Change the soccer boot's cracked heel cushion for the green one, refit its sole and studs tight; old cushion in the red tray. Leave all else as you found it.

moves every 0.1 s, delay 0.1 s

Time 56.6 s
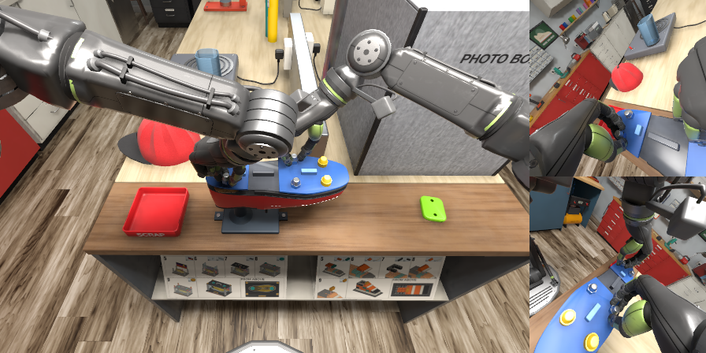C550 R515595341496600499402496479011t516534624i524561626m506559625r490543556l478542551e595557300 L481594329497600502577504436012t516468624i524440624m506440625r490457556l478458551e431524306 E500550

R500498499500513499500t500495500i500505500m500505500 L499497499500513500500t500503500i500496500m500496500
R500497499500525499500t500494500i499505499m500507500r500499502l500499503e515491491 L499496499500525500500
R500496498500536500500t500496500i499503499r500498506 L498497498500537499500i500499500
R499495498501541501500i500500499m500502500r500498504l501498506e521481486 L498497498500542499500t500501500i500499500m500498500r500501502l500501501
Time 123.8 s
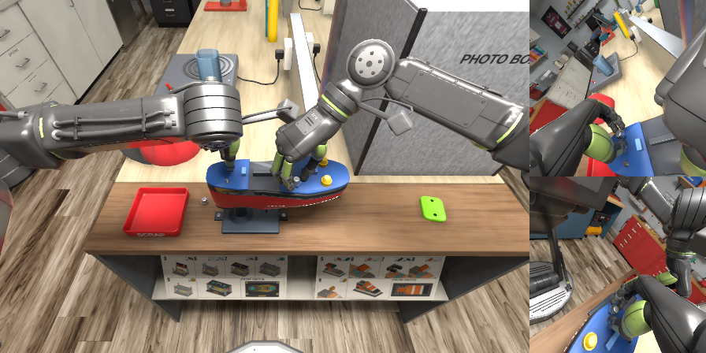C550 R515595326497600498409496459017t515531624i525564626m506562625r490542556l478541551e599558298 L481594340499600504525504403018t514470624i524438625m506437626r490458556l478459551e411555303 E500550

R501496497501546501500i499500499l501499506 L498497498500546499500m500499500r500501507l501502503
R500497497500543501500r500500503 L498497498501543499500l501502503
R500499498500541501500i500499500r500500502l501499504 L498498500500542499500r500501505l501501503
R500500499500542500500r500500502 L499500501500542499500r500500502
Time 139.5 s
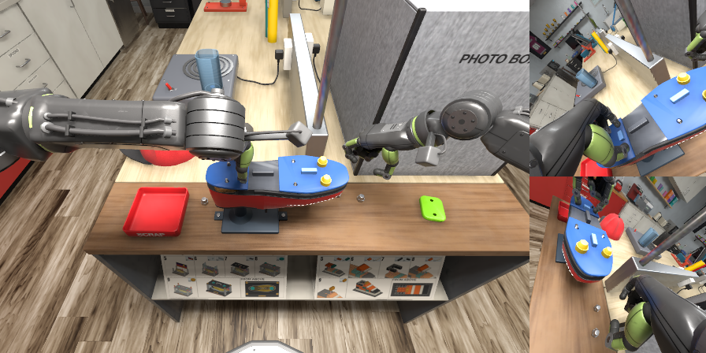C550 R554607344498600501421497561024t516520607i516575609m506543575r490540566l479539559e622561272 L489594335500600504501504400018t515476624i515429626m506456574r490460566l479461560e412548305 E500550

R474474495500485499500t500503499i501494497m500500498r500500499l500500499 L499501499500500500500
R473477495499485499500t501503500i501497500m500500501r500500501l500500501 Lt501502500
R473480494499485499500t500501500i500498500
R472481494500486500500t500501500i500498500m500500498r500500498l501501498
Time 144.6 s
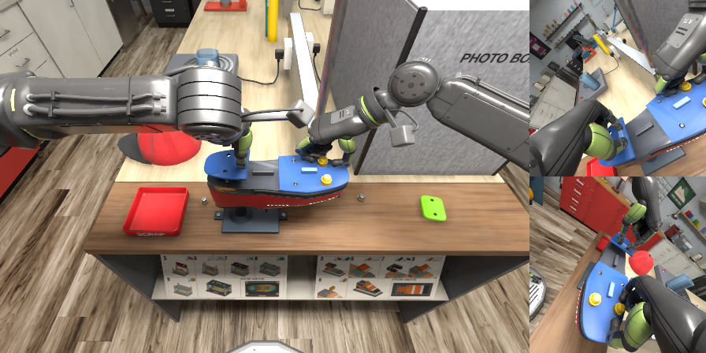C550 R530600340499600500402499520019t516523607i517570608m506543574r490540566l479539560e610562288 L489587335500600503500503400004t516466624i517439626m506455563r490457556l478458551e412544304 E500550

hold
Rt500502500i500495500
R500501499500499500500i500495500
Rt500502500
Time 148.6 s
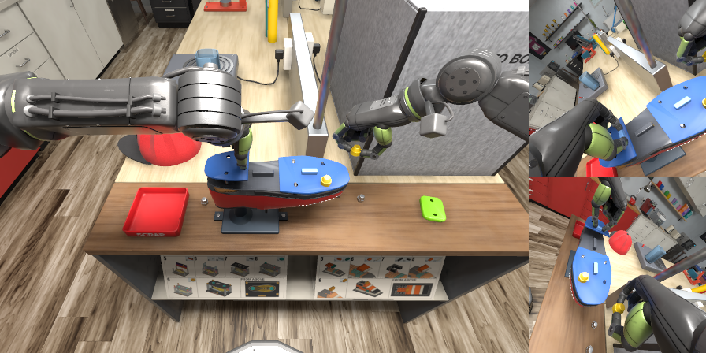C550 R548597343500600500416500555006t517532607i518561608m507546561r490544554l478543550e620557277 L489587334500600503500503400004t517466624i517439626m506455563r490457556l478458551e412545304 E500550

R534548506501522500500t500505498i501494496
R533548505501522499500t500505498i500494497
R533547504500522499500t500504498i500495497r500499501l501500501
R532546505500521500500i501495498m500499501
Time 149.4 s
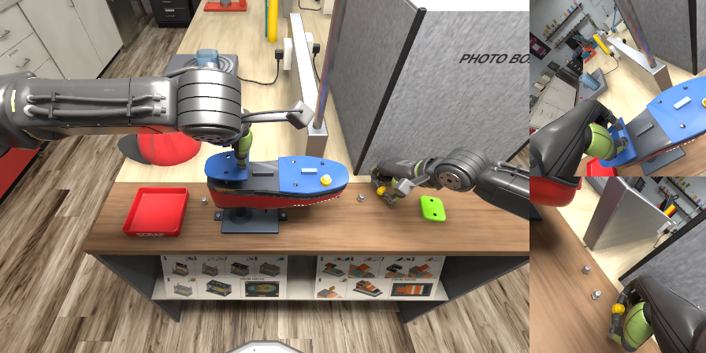C550 R575637348500600500463500593007t517531607i518561607m507545564r490543556l478542551e625567264 L488587334500600503500503400004t517466624i517439626m506455563r490457556l478458551e411545304 E500550

R499511499500501500500l500500501
R499505499m500500501r500500501
R499501499
Rt501503499
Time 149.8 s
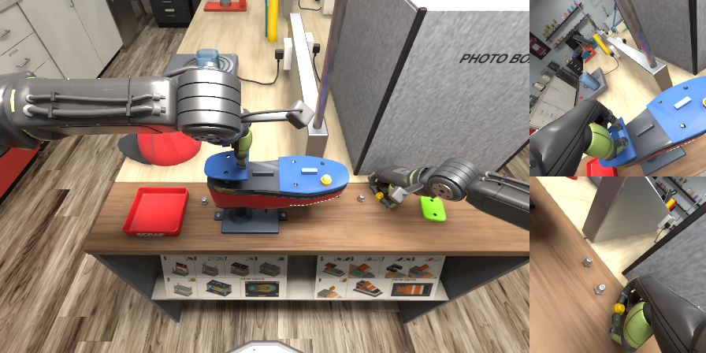C550 R576643348500600500465500594007t517531607i518561607m507545565r490543558l478541552e624569265 L488587334500600503501503400004t517466624i517439626m506455563r490457556l478458551e412544304 E500550

Rm500500501
hold
hold
R499501499 L487496501
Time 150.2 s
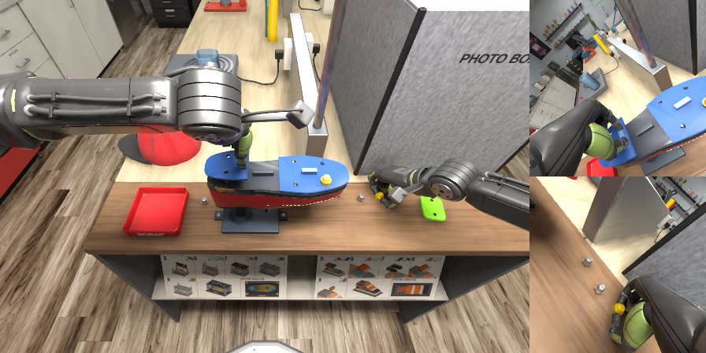C550 R576643348500600500465500594007t517531606i518561607m506545566r490542558l478541553e624569265 L489587335500600503501503400004t517466624i517439626m506455563r490457556l478458551e412544304 E500550

R499502499 L474493504500500501500e476495488
L458493507500499501500e466496480
L447494510e458499472
R499502499 L441495512499499501500
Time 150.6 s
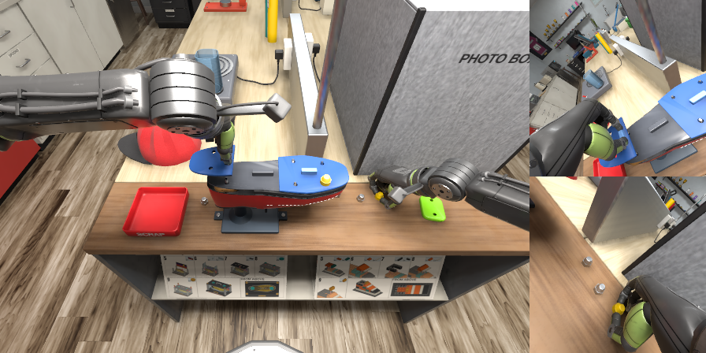C550 R576643349500600500465500594007t518531606i518561607m506545566r490542558l478541553e624569266 L481585336499600503501503400004t517466624i517439626m506455563r490457556l478458551e403543299 E500550

L441497512499499502500
L443507511499498502500
L447519510
L454532509500499501500
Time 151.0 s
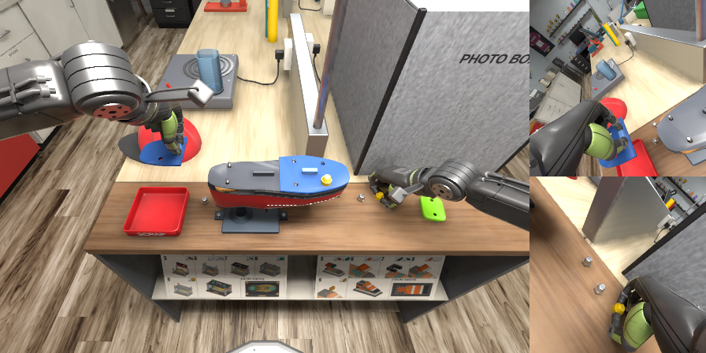C550 R576643349500600500465500594006t518531606i518561607m506545566r490542558l478541553e624569266 L453585342497600502503502400004t517466624i517439626m506455563r490457556l478458551e385546285 E500550

L459541507500499502500e481513474
L462545507
L462545507500499501500
L462546506500499501500
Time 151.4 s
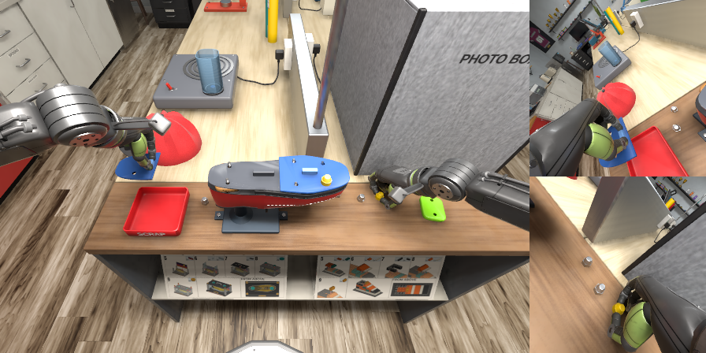C550 R576643349500600500465500594006t518531606i518561607m506545566r490542558l478541553e624569266 L434602346495600501504501400004t517466624i517439626m506455563r490457556l478458551e377552273 E500550

L462546507500499501500
L465545506500499501500
L468542505
L479534503
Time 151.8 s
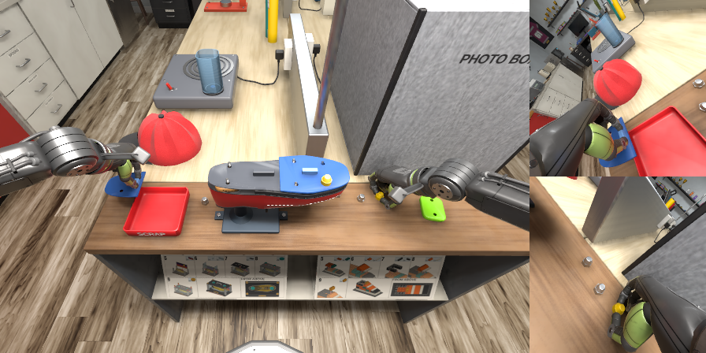C550 R576643349500600500465500594006t518531606i518561607m506545566r490542558l478541553e624569266 L418623349493600500505501400004t517466624i517439626m506455563r490457556l478458551e374558267 E500550

L490525501500499500500
L496523498t501481494i502519493e503504505
L497527497
L497528496
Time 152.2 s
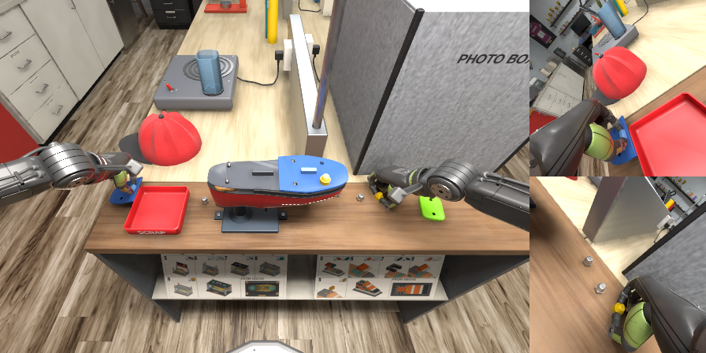C550 R576643350499600501465499594006t518532606i518561607m506545566r490542558l478541553e623570267 L412629352493600503506503400004t515466624i517440626m506455563r490457556l478458551e373560267 E500550

R497501503 L497503503500500500500
L498503503
hold
L502499500
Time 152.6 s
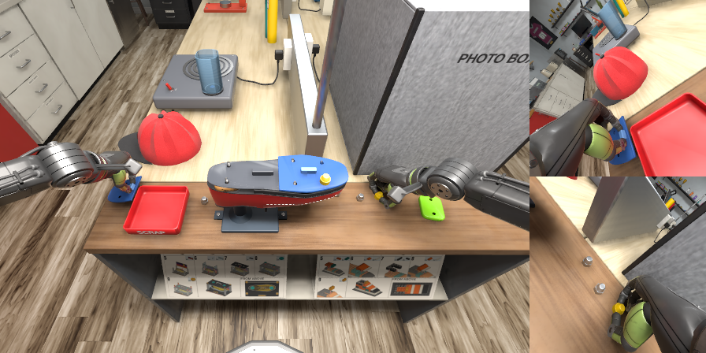C550 R576643349500600500465500594006t518532606i518561607m506545566r490542558l478541553e624570266 L411630352493600503506503400004t514467624i517440626m506455563r490457556l478458551e374560266 E500550

hold
Lt503482494
R501501497 L500499498500500499500t503483494i501517494
R501503496 L499503495499500498500
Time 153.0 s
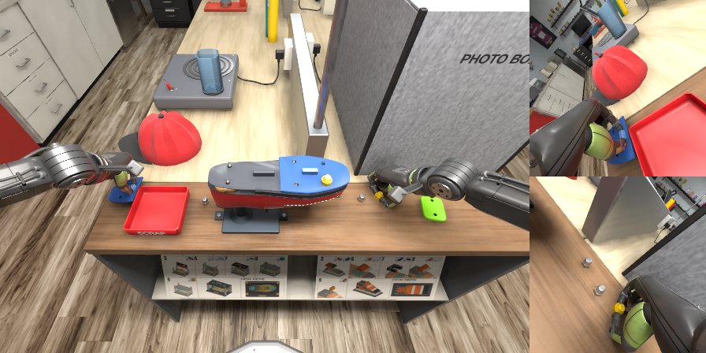C550 R576643349500600500465500594006t518532606i518561607m506545566r490542558l478541553e624570266 L412630352493600503506503400004t514467624i517440626m506455563r490457556l478458551e374560266 E500550

L498506494499500498500
R501503496 L499507495500500498500t503482494i503518493
L500507497i503519493
L500507498
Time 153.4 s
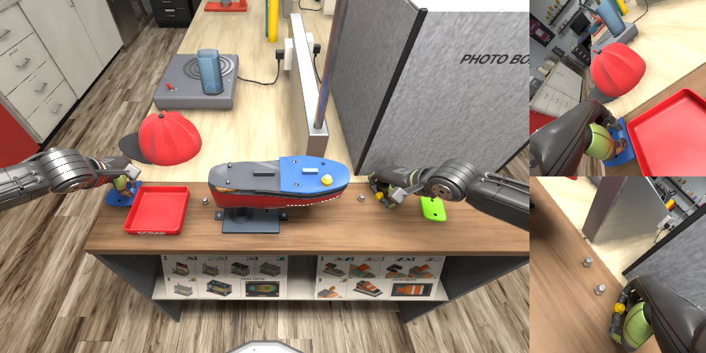C550 R576643349499600501465499594006t518532606i518561607m506545566r490542558l478541553e625570265 L412633350496600502506502400004t514467624i515439626m506455563r490457556l478458551e374560265 E500550

L501505499
L501502499499500500500t503481493
hold
hold
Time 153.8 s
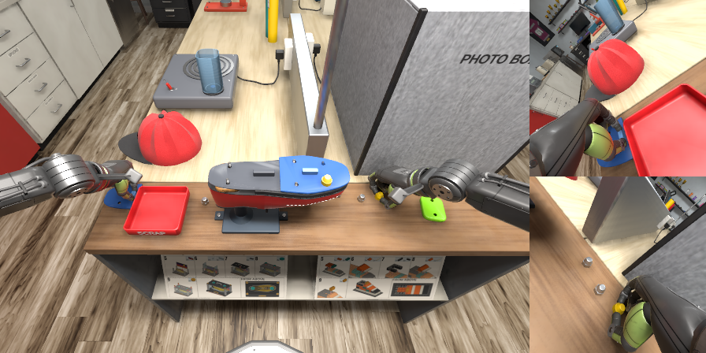C550 R576643349499600501465499594006t518532606i518561607m506545566r490542558l478541553e625570265 L412635350496600502506502400004t514467624i515440626m506455563r490457556l478458551e374561265 E500550

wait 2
Ri500496499l500500501 Lt502482494
R501502497t500501500i500498500 L500497499t501491497i502509497
R501501497t500499500i500501500l500500499 L500496499t500501500i500499500
R502500498t500497500i500502500l500500499 Lt501502500i500498500
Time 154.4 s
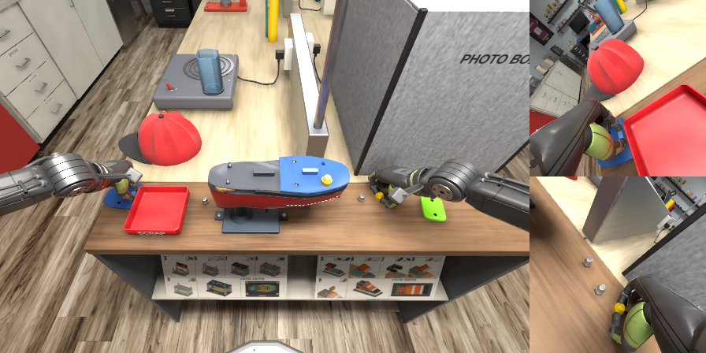C550 R576643349499600501465499594006t518532606i518562607m506545566r490542558l478541553e625569265 L412635350496600501506502400005t513467624i515439626m506455563r490457556l478458551e374561265 E500550

R501499498t500495500i500504500 L501497499t500504500i499496500
Rt499492501i499508500m500499502r500500502l500500502 L501497499t501510500i499490500m500501503r500502502l500501502
R500495499500499500500t499492501i499509500m500499505l500500503 L500494500m500501504r500501504l501503503
R498485498500498500500t499493500i498508500m500500506r500497504l500500503 L500483500t501505500i500495500m500501508r500502507l501502505
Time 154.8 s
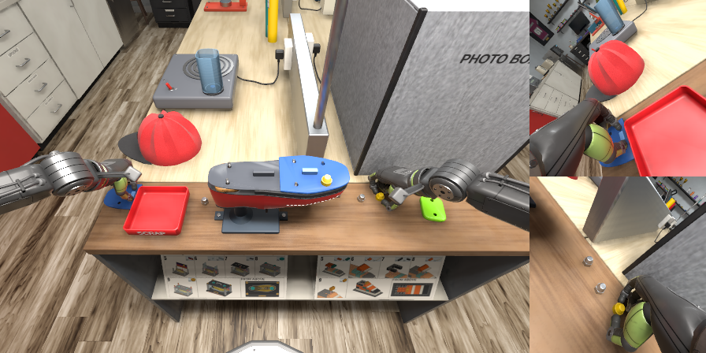C550 R576643348500600500465500594012t518528606i518565607m506545566r490542558l478541552e625569265 L412634350496600502506502400010t513470624i515436626m506455563r490457556l478458551e373561265 E500550

R495472497500495500500t500498500i499502501m500500505r500498504l501498504 L500471499t501501500m500501507
R485459492500486500500t500501500i500499501m500500503 L500467499m500500506r500500504l500500502
R474451488500477500500t500502500m500500502r500500502l501499503 L500471499m500500503r500500502l500500502
R468447485500471500500t500502500i500498500r500500502 L499482499m500500502r500500502
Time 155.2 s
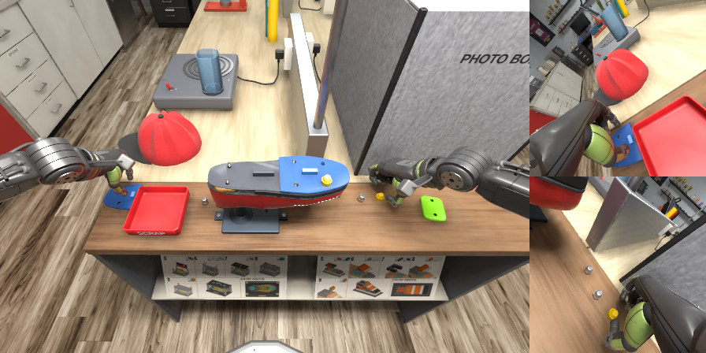C550 R575635347500600500459500591022t517521607i517573608m506544573r490540563l478540557e626565264 L412626350496600502506502400020t514477624i515429626m506457571r490459563l479461556e372558263 E500550

R465447484500468500500r500500502 L499492500r500500502l500500502
R464447484500467500500l500500501 Lm500500501r500500502
R464447483499467501500 Lr500501501l501500502
R463447483499467501500e488487525
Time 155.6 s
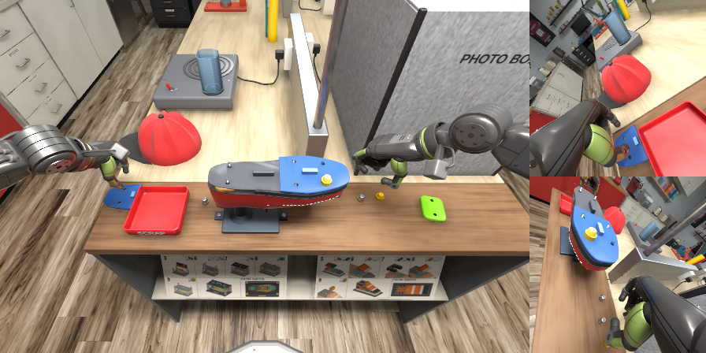C550 R559610340500600501421500561019t517523607i517570608m506544574r490540565l479539559e625560267 L411620350497600501506502400019t515477624i515429626m506457573r490459565l478461558e372557262 E500550

R461451482499467500500
R456467480500470500500
R453487478500474500500
R462501482499482500500
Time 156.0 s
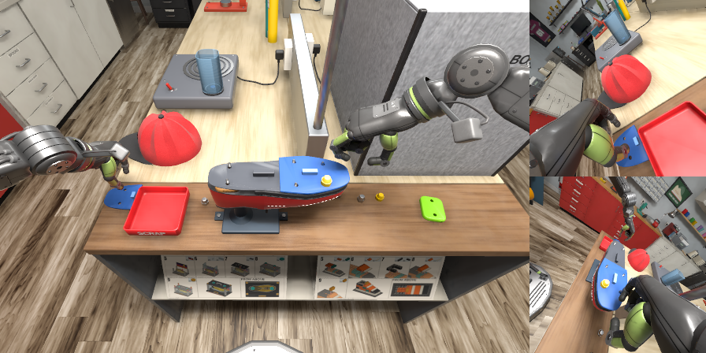C550 R542591332500600500402500518019t517524607i517570608m506544574r490540566l479539560e619556279 L411620350496600501506502400019t515477624i515429626m506457574r490460566l479461560e372557262 E500550

R476506488499490501500
R489505494500496501500
hold
R501500498500500500500
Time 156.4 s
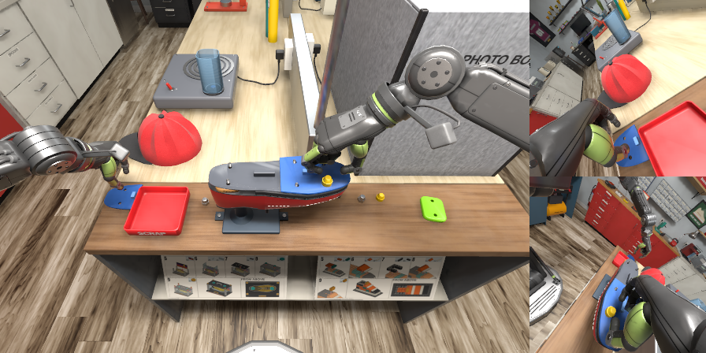C550 R530593327500600500400500499019t517524607i517570608m506544574r490540566l479539560e613558286 L412620350497600501506502400019t515477624i515429626m506457574r490460566l479461560e372557262 E500550

hold
hold
hold
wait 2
L502498499
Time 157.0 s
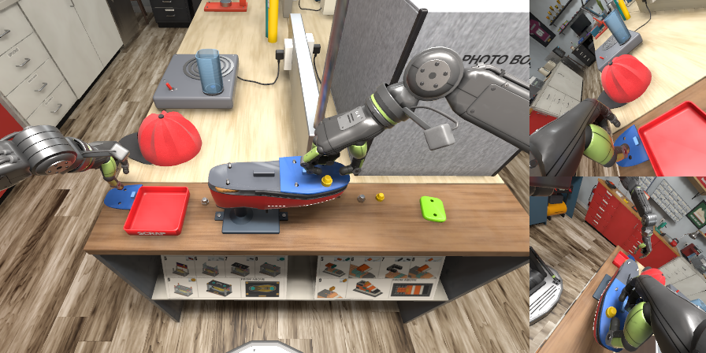C550 R530593327500600500400500499019t517524607i517570608m506544574r490540566l479539560e613558286 L411620350497600501506502400019t515477624i515429626m506457574r490460566l479461560e372557262 E500550

R502499499
hold
hold
R500500499
R500501499
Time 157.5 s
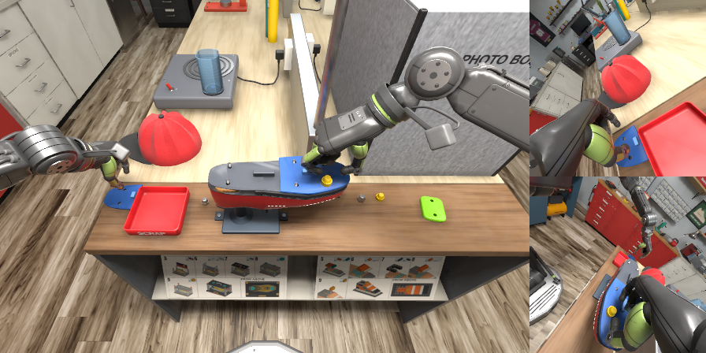C550 R531593327500600500400500499019t517524607i517570608m506544574r490540566l479539560e613558286 L412620350497600501506502400019t515477624i515429626m506457574r490460566l479461560e372557262 E500550

R500510499
R500519500
R501519500
R501513499
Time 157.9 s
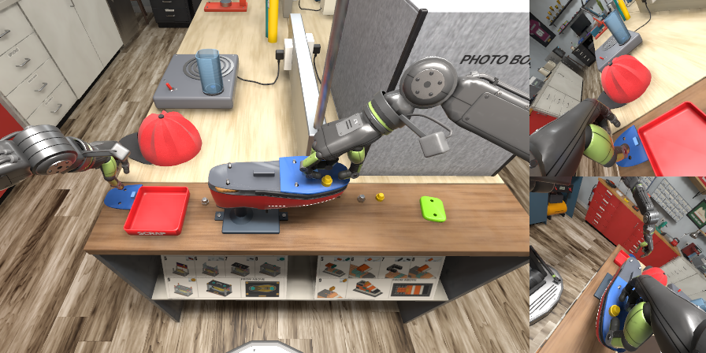C550 R530597327500600500400500499019t517524607i517570608m506544574r490540566l479539560e613560285 L412620350497600501506502400019t515477624i515429626m506457574r490460566l479461560e372557262 E500550

R501506499
hold
hold
Ri500501501
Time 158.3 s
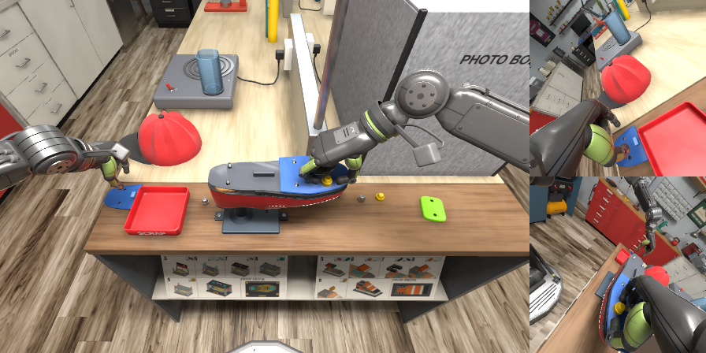C550 R530601327500600500400500499019t517523606i517570607m506544574r490540566l479539560e613562285 L412620350497600501506502400019t515477624i515429626m506457574r490460566l479461560e372557262 E500550

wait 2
Rt500505500i500496501
R500501499500499500500
Rt501504500i501495501
R501501499500499500500t501502500i501495500
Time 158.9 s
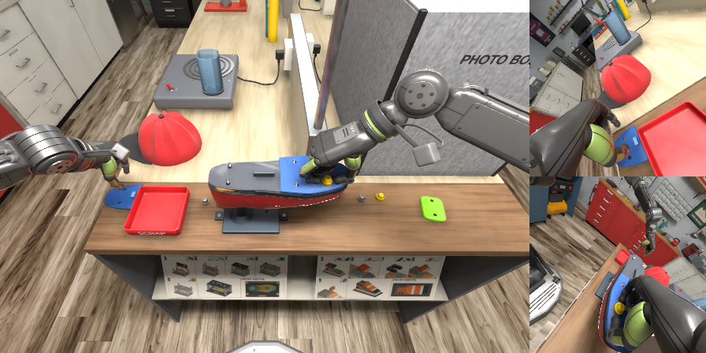C550 R530601327499600500400499498013t517527606i517567607m506544574r490540566l479539560e613562285 L412620350497600501506502400019t515477624i515429626m506457574r490460566l479461560e372557262 E500550

Ri501495500
R501501498500499499500t500497500i500495500
R501501498500498499500t500503498i500496498
Rt501515493i502486492m500500497r500501498l500500498e500497501
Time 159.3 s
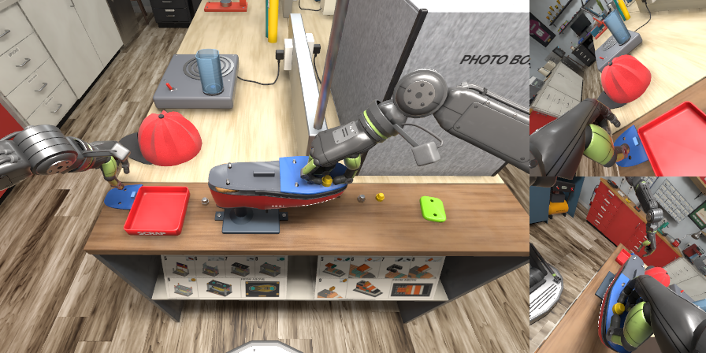C550 R530601327500600500400500498010t518528606i518563607m506544574r490540566l479539560e613562285 L412620350497600501506502400019t515477624i515429626m506457574r490460566l479461560e372557262 E500550

R502501499500499500500t503526487i505478485r500500497l501500497
R503500499500499500500t504526485i506476483m500500497
Rt504528484i506474482m500500497r500500497l501501497
R502501498500499500500t504527483i507473481m500500497r500500497
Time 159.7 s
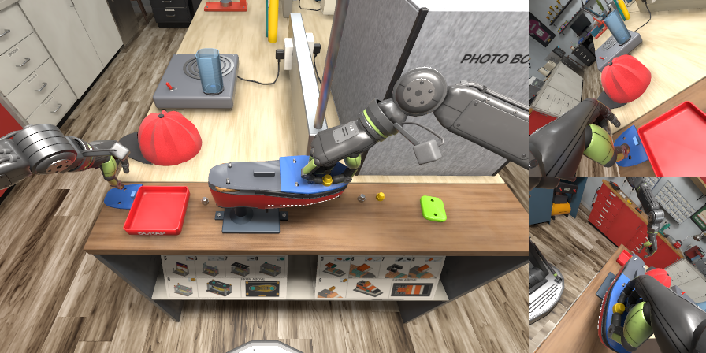C550 R530600327500600500400500495007t518531606i518562607m507544571r491540563l479539557e613561286 L412619350497600501506502400019t515477624i515429626m506457574r490460566l479461560e372557262 E500550

R502499498m500500497l500500498
R501498498i507472480m500500497r499500497l500500498
R501496498
R501495498t503526482i507472479m500500497r500501497l500501498
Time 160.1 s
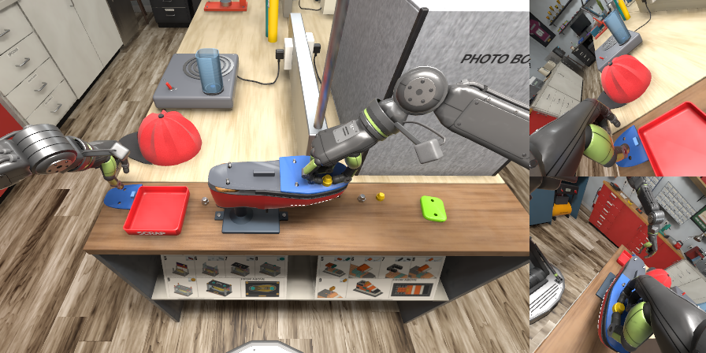C550 R530600327500600500400500495006t518533606i518563608m507544567r490540559l479540554e613561286 L412620350497600501506502400019t515477624i515429626m506457574r490460566l479461560e372557262 E500550

R501493498
R501491498
R501490498i507471477m500501498r499501499l500501499
R501492498
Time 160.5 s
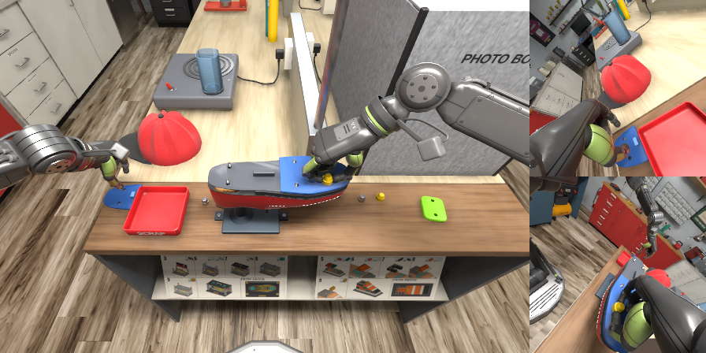C550 R530598327499600500400499495005t519533606i518563608m507544564r490541557l479541552e613560285 L412619350497600501506502400019t515477624i515429626m506457574r490460566l479461560e372557262 E500550

R500494499
R500495500t501526482i507470477r500501499l500500499
R500494500
R501493499
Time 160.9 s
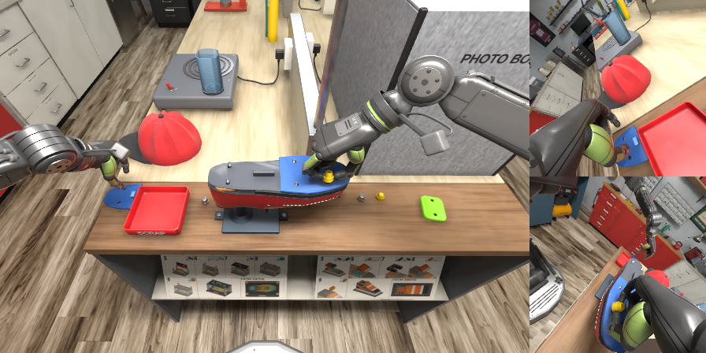C550 R530596327500600500400500495005t519534606i518563608m507545563r490542556l478542551e613559286 L412619350497600501506502400019t515477624i515429626m506457574r490460566l479461560e372557262 E500550

R501492499
R501492499
R500492499
R500492499
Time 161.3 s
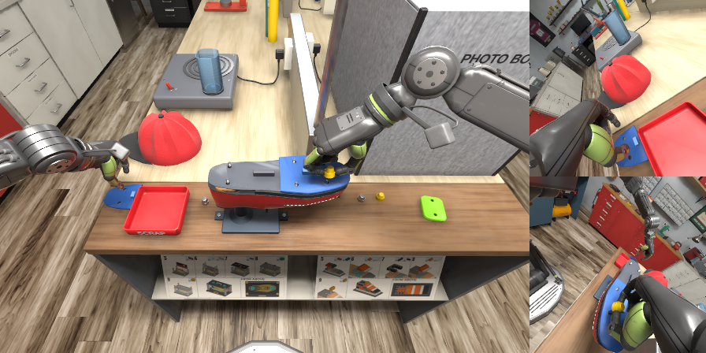C550 R530593327500600500400500495005t519534606i518563608m507545563r490542556l478542551e613558286 L412619350497600501506502400019t515477624i515429626m506457574r490460566l479461560e372557262 E500550

hold
R501497499
hold
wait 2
R512497503500505500500t500522486i506472480r500501499
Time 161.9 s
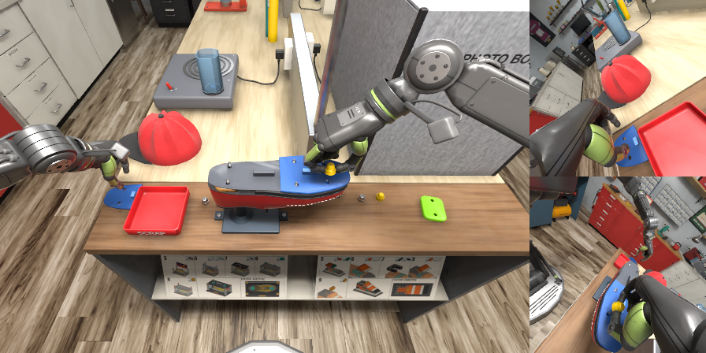C550 R530591327500600500400500495005t519534606i518563608m507545563r490542556l478541551e612557287 L412619350497600501506502400019t515477624i515429626m506457574r490460566l479461560e372557262 E500550

R526496508500512500500t499518489i505475484m500500499l500501499
R542500513500522500500t498514492i504479487m500501498
R553509516500532500500t498510494i503483490r500501499l500501499e528496462
R555525516500541500500t498506497i502488493
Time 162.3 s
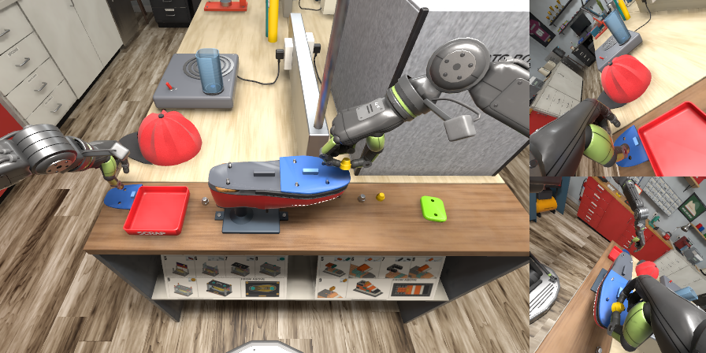C550 R540591331500600500401500513006t519533606i518562609m507545562r490543555l478542550e618557280 L412620350497600501506502400019t515477624i515429626m506457574r490460566l479461560e372557262 E500550

R549539515500547500500t498505497i500490494
R545546514500549500500t500504498i499491495m500499501r500500501l501499501
R543547514501550499500
R542548514501551499500t500503498i501492496
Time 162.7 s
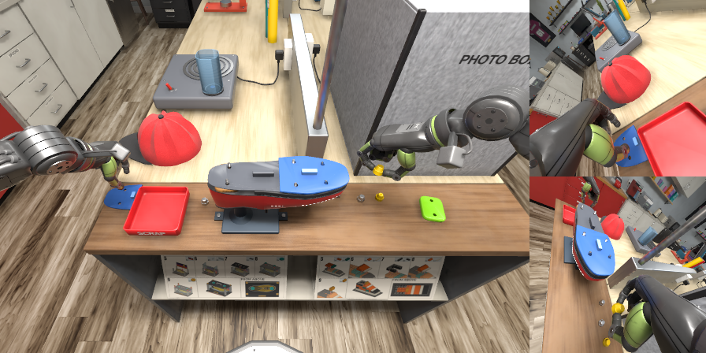C550 R562606338499600499431500572007t516532607i518561608m507546561r490544555l478543550e627558264 L412620350496600501506502400019t515477624i515429626m506457574r490460566l479461560e372557262 E500550

R542549515501551500500i501493496m500500501 L500499499
R542549515501549500500t500503499r500499501l500500501
R538547513501546499500t500502499i501494497m500500502
R528540510501534499500e491518513
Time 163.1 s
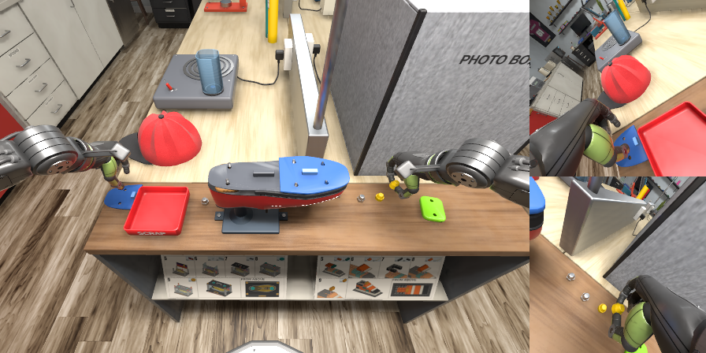C550 R578625344499600499489501599007t516531607i518561608m507545562r490544556l478542551e628564261 L412620350497600501506502400019t515477624i515429626m506457574r490460566l479461560e372557262 E500550

R516532506501521499500m500499502r500500501l501499501e492513512
R507522502
R501514499500503499500
R500506499m500500501r500499501l500500501
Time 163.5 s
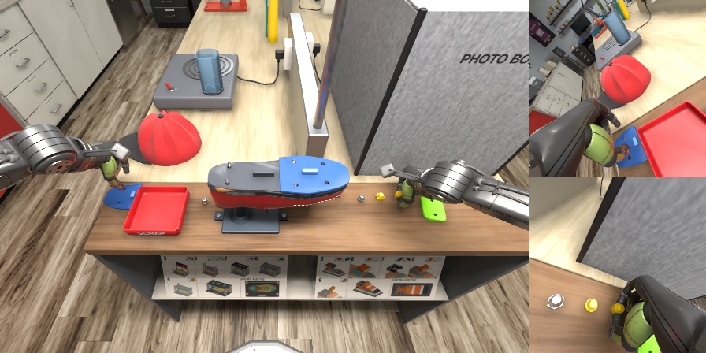C550 R589642348500600500533500595007t517531607i518561608m507544565r490543557l478541552e625569265 L412620350497600501506502400019t515477624i515429626m506457574r490460566l479461560e372557262 E500550

R499503499
hold
hold
hold
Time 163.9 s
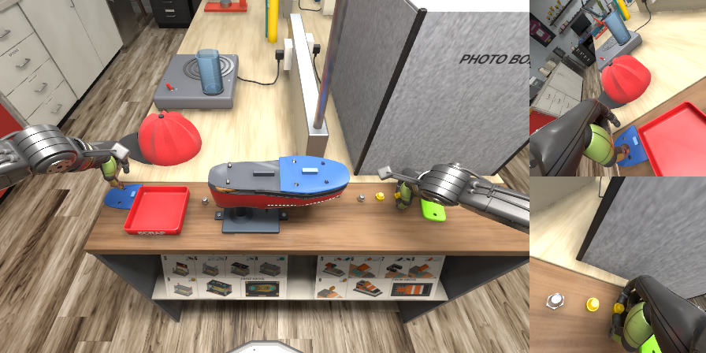C550 R589643349500600501534499594007t517531607i518561608m507544565r490542558l478541553e624570266 L412620350497600502506502400019t515477624i515429626m506457574r490460566l479461560e372557263 E500550

R500501499t500501500i500497499
R500500499t500501500i500499500
R500499499t500498500i500502500
R500498499t500495500i500504500
Rt499491501i499509500m500500502r500500502l500500501
